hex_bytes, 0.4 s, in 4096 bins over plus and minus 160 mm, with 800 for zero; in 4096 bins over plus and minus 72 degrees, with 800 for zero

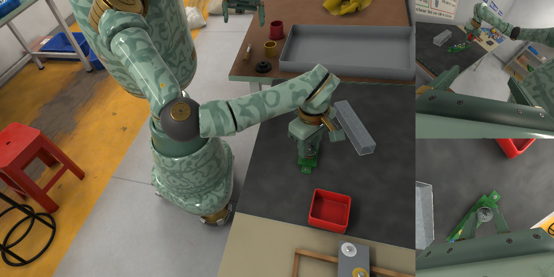R 152 636 492, -1 100 -1, -82 -1 -57, 35. L 33 483 933, -3 28 -96, -95 -31 -6, 110. Base. Camera 682, -14 74 66, 98 18 0

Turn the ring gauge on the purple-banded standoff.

7FF8048037FE7F8D2CC6E800800800800800800000800800800
